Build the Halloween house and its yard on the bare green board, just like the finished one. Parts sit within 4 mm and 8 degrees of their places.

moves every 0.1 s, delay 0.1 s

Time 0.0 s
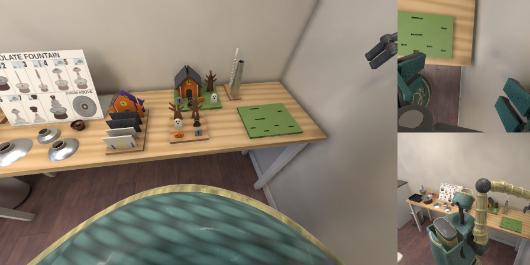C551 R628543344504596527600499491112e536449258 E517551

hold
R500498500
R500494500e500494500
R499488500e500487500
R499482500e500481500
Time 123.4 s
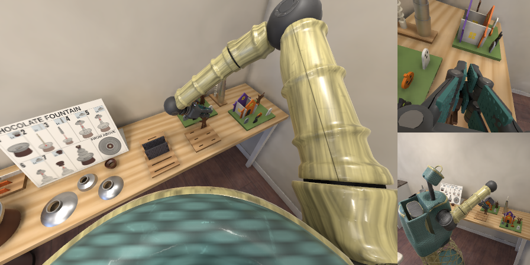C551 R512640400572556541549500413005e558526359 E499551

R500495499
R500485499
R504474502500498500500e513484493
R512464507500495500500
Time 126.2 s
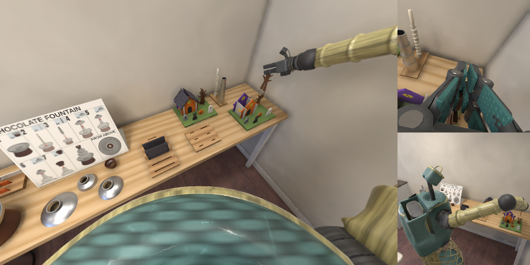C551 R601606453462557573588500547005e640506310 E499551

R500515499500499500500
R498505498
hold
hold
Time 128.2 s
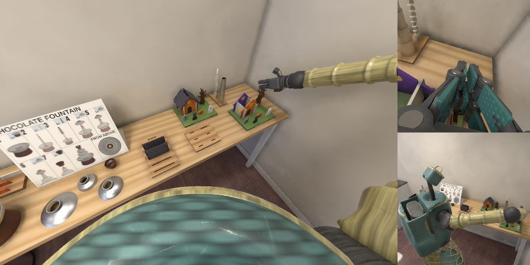C551 R601629453460557572587500548005e649528315 E499551

hold
R499500500
R499505500
R500511499
R500516499
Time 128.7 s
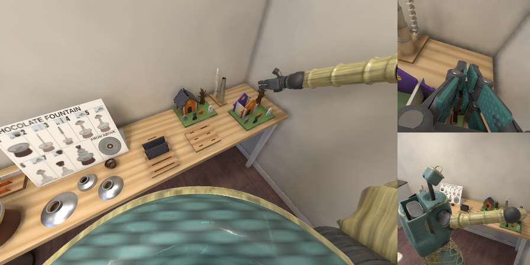C551 R601631453460557572587500548005e649529315 E499551

R500520500
R499515500
R499509499
R499503499
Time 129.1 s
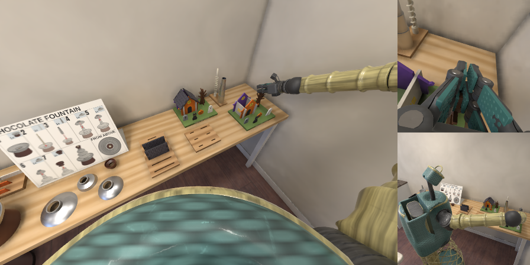C551 R601638453460557572588500548005e651536316 E499551

hold
hold
R499501500500500500511
R499501500500500500500
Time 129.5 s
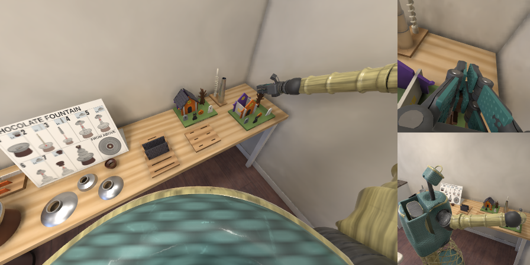C551 R601638453460556572588500548005e652537316 E499551

hold
hold
hold
hold
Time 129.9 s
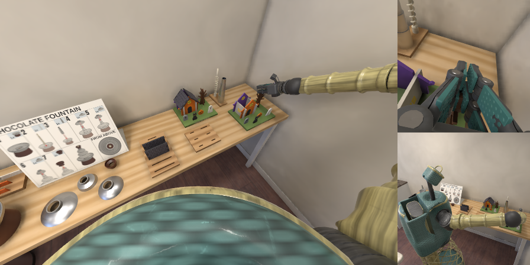C551 R601638453460557572588500548006e652537316 E499551

hold
hold
R499497499
R499490499
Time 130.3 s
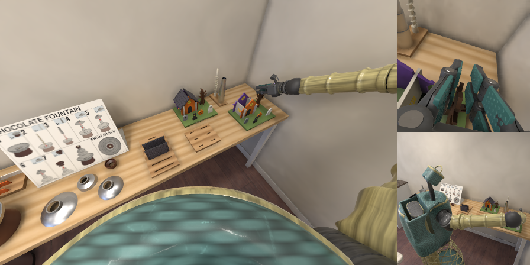C551 R601639453460556572588500548017e652537316 E499551

R498481499
R490471495499501500500
R481466489498503500500
R469472482496505501500
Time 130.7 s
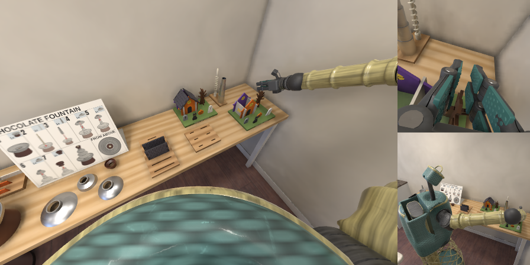C551 R598629451461557572588501547017e650531314 E499551

R460482477494508502500
R456492475492510502500
R455497474491512502500
R454500474491512502500
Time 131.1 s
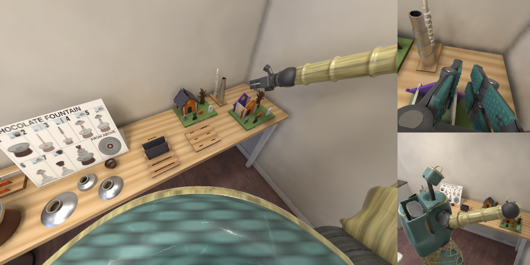C551 R582623441469563571593507535017e647519312 E499551

R454503473490512502500e482486511
R454504473490512503500e478485514
R454503473491513503500e476486515
R455503473491513502500e474487517
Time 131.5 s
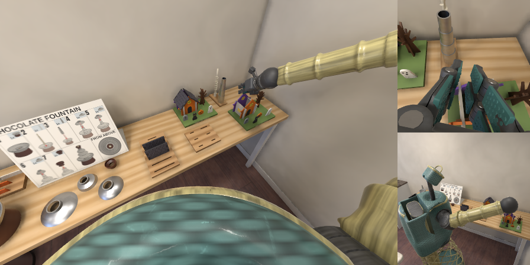C551 R562624430479571567598514515017e640514316 E499551

R455503473490512502500e471487519
R454504473490512503500e468486519
R454504473491512503500
R455503474491512502500
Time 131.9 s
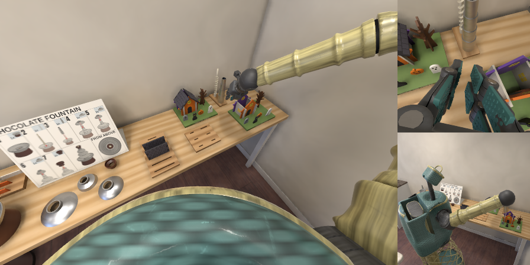C551 R543625418489579560598519494017e628509324 E499551

R455503473490512503500
R454503473490513503500
R454503473491513503500
R455503473491512502500
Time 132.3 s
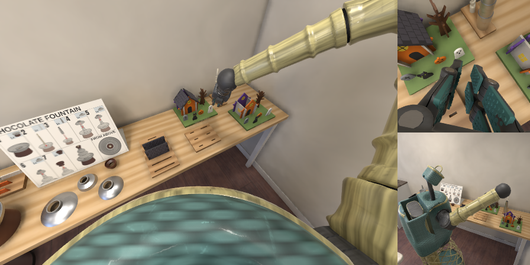C551 R523626406496587550594520472017e612504332 E499551

R455503473490512502500
R455503473490512503500
R455504474491512503500
R455504474491513503500
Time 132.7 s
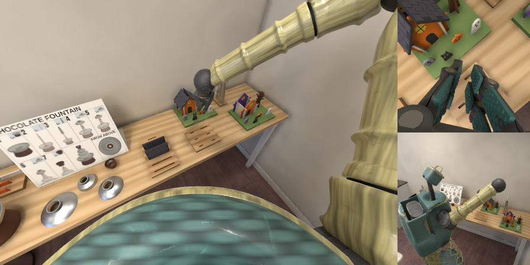C551 R503628395501593538586518453017e595502339 E499551

R455503473491513503500
R455503473491512503500
R455503473490512503500
R455503473490512503500
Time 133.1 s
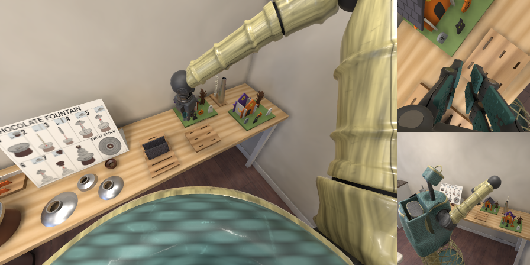C551 R484629383503597524575514435017e579503345 E499551

R455503473491512503500
R454504472491512503500
R455504473491512503500
R455505473492511503500
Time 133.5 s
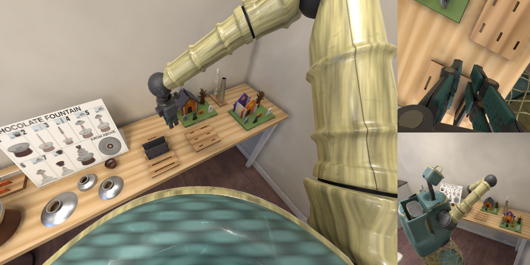C551 R464631371503599510561507421017e564506350 E499551

R456506474493510502500
R460509476495507502500
R465511479497504502500
R477513487
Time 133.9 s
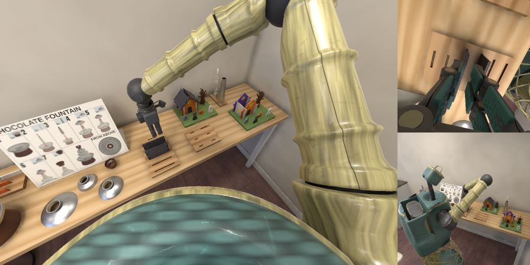C551 R446634360501600501550501413017e548511352 E499551

R490513494
R497509498
hold
hold
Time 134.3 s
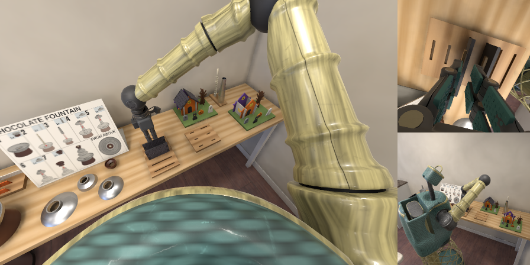C551 R441639358500600500549500413017e541514353 E499551

hold
R501507500499500500505
R502515500
R501521500
R500521500
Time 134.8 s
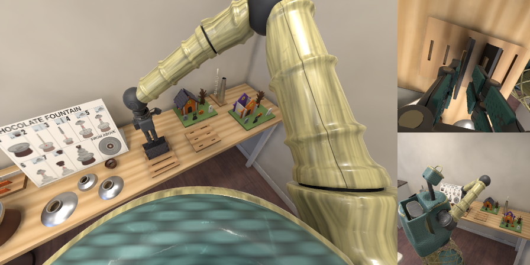C551 R441642358500600500549500413022e541516354 E499551

R500517499
R500512500501501500500
R500506501
hold
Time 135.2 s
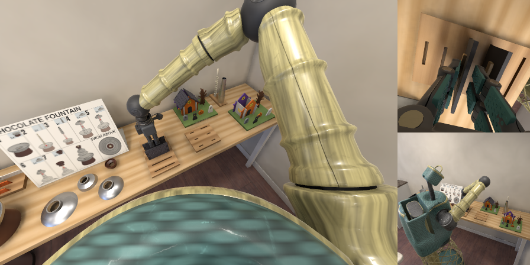C551 R441650358500600500548500413022e538520355 E499551

hold
hold
R500500499500500500478
hold
hold
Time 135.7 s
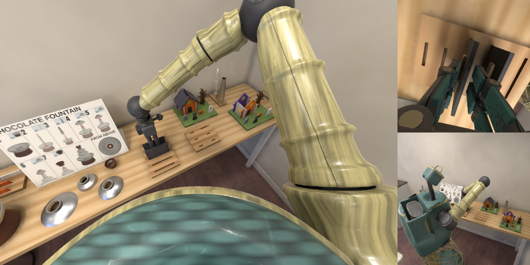C551 R441650358500600500548500412022e537520356 E499551

hold
hold
hold
R500495500
R500486500
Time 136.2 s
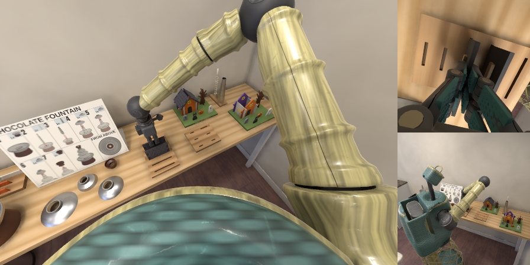C551 R441650358500600500548500412005e537520356 E499551

R507477504500499499500
R520473510499497499500
R532475517499495497500
R541480522498491495500
